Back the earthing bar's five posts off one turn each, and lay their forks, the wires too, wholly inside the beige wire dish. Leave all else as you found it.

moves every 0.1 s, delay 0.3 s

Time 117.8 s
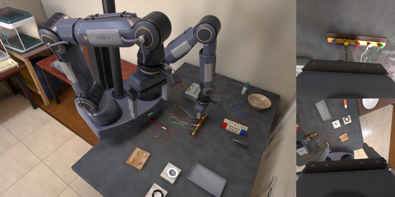C542 R502604353500600500424500435110e434563388 L576717446500600500443500418002e560582447

L495457503
L496451502
L497449502
L497448502
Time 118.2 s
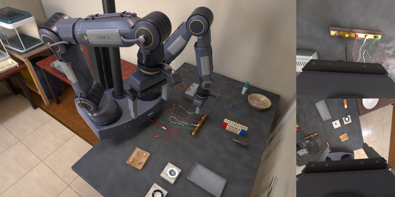C542 R502604353500600500424500435110e434563388 L574706449500600500443500418002e551575449

L497449503e455483529
L498450503e458488527
L500451503e464492521
L504455504
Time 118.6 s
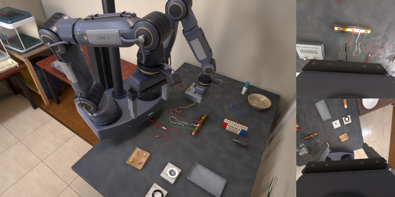C542 R502604353500600500424500435110e434563388 L572684449500600499443499418002e530563459

L510459505
L517465506500499499500
L523470507500497497500
L530477509499495495500
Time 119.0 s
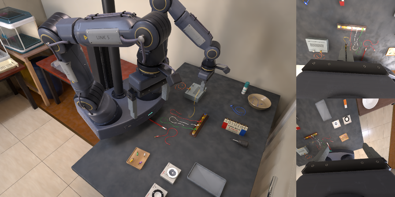C542 R502604353500600500424500435110e434562388 L574662451500600500443500418002e512559469

L537483510499494494500
L542490511499494493500
L546495512499494492500
L549498512498493493500
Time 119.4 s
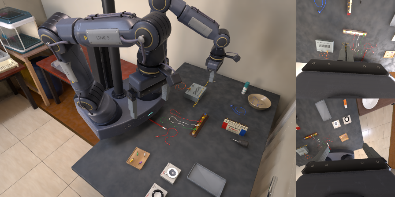C542 R502604353500600500424500435110e434562388 L585653454505600499447501415002e513559470

L550499513498493493500
L550499513498494493500
L550499512498494492500
L551500512498494492500
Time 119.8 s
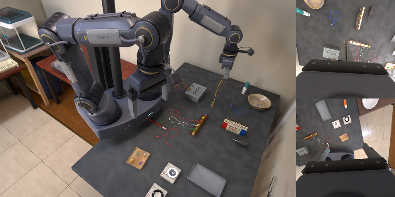C542 R502604353500600500424500435110e434562388 L605651459514599498456504410002e525560472

L551500512499494493500
L552500512499493493500
L552500512498493492500
L552500512498494492500e535523486
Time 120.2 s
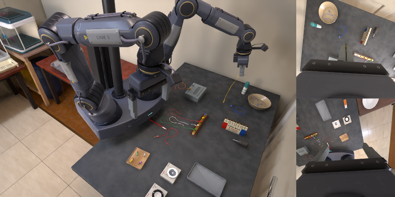C542 R502604353500600500424500435110e434562388 L628651464524597497465506406002e539564468

L551500512498494493500
L552500512498494493500
L551499512499494492500
L549499512499494493500
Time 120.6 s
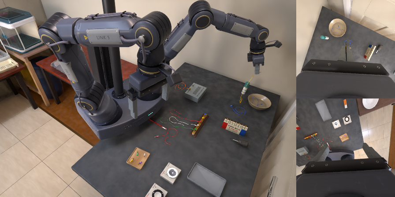C542 R502604353500600500424500435110e434562388 L651651470534594498476507403002e554573461

L543500510498495494500
L537500508498495494500
L530500507499496495500
L525499505499497496500
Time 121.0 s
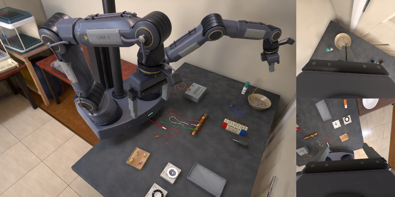C542 R502604353500600500424500435110e434563388 L673651476543590500486507401002e570585461

L519499503499498497500
L512499502500498497500
L506499501
hold
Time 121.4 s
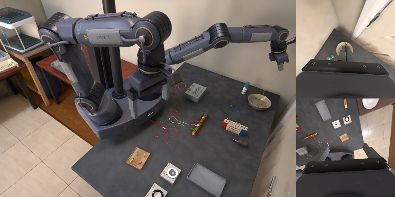C542 R502604353500600500424500435110e434563388 L686651479548588501492506401002e580597464

L499499501
hold
hold
hold
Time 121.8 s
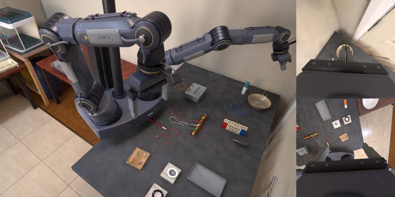C542 R502604353500600500424500435110e434563388 L689652480550587502493506400002e582600465

hold
hold
L498499500
L498502501
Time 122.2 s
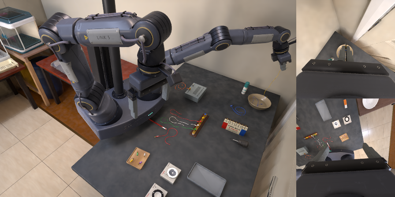C542 R502604353500600500424500435110e434563388 L689652480550587502493506400002e582600465

L499517504
L498534507
L498542508e505509496
L497542507e506511496
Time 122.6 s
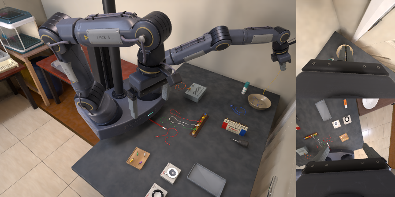C542 R502604353500600500424500435110e434563388 L689653480550587502493506400002e582600465

L495542501e505511495
L494542495e505512493
L496542491e506516492
L498541490e508519493
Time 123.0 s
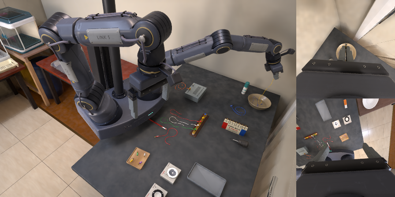C542 R502604353500600500424500435110e434562388 L689672483550587502493506400002e584604464

L499544492e509523495
L499542495e510524498
L495542497e507520499
L489540497e505515498
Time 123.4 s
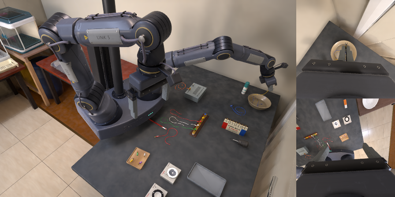C542 R502604353500600500424500435110e434562388 L688691479550587502493506400002e587610461

L485536499e503511498
L485530499e502507500
L489520499e502505502
L493511500e501504500
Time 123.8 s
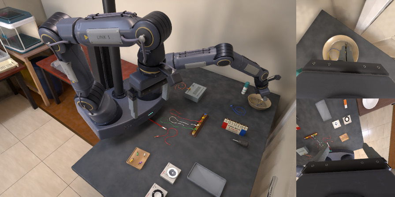C542 R502604353500600500424500435110e434562388 L685710477550587502493506400002e590619460

L495504500e501503499
L498500500e500501499
L499498500e500501499
Le500501500
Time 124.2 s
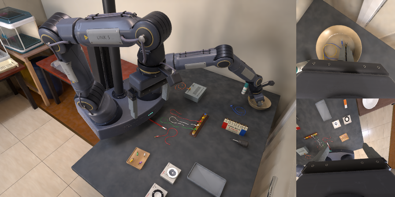C542 R502604353500600500424500435110e434562388 L682718477550587502493506400002e591621461

hold
hold
L499499500499500500516
hold
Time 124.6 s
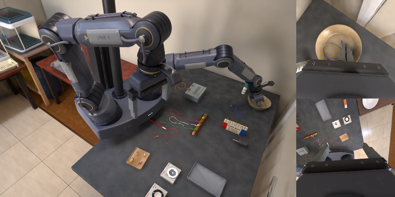C542 R502604353500600500424500435110e434563388 L682718477550587502493506400002e591621461

hold
hold
hold
hold
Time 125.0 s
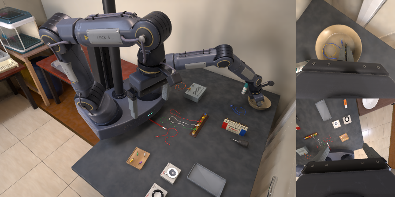C542 R502604353500600500424500435110e434563388 L682719477550587501493505400002e591621461

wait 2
L498495500
L498476500
L497458499
L488457496501501501500
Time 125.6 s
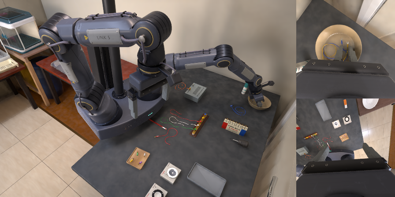C542 R502604353500600500424500435110e434563388 L682719477550587501493505400018e591621461

L477467493501503503500
L466481489501505505500e483470490
L456492486502506506500
L450498483502507507500
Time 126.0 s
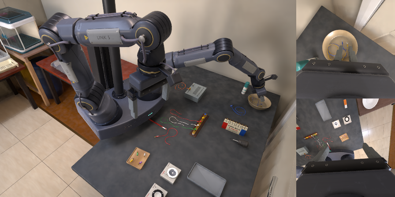C542 R502604353500600500424500435110e434563388 L680705476549587501492506400018e587611460

L448499482502507507500
L448500482502507507500
L447500482502507507500
L448500483502507508500
